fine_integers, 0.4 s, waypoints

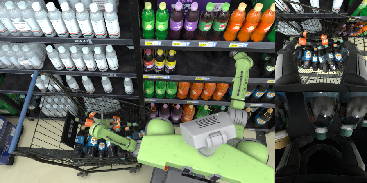R 850 -55 1278, 90 44 -1, -44 90 0, 22, tips 19 -18 145, 18 20 146, -18 5 141, -18 -5 141. L 209 586 953, 53 16 -84, 20 -98 -6, 126, tips 18 74 147, 18 -74 147, -18 -74 147, -18 74 147. Base. Camera -257 151 2432, 44 17 -88, 27 -96 -5
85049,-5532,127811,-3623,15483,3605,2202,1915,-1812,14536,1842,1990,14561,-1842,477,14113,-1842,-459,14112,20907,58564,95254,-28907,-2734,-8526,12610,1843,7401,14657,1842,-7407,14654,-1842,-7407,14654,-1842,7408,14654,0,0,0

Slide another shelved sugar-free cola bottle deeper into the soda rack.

87105,-5385,128085,-2634,15592,2619,730,1870,1515,12677,1842,-2717,11555,-1842,-2610,11949,-1842,2623,11947,20832,58564,95261,-28906,-2742,-8543,12610,1843,7402,14656,1842,-7410,14652,-1842,-7410,14652,-1842,7410,14652,0,6,0
